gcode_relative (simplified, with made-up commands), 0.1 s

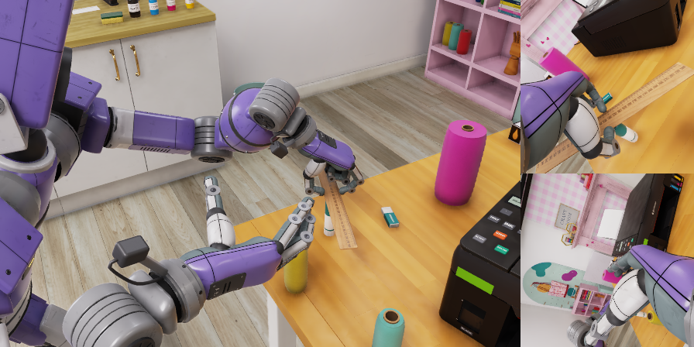R 472 -170 319, 13 98 14, 96 -9 -26, 96, tips 15 -12 123, 21 106 124, 4 106 125, -13 107 122. L 596 114 100, 1 5 -100, -100 -4 -1, 15, tips 17 -25 107, 18 -67 108, 6 -45 64, -10 -42 57. Camera 498 -625 674, -4 82 -58, 100 2 -4

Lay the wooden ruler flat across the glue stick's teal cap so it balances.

T1 G91 G1 X0.0 Y-0.1 Z0.0
T2 G91 G1 X-0.2 Y-0.2 Z-1.5 A-0.6 B0.3 C0.0 S0.2
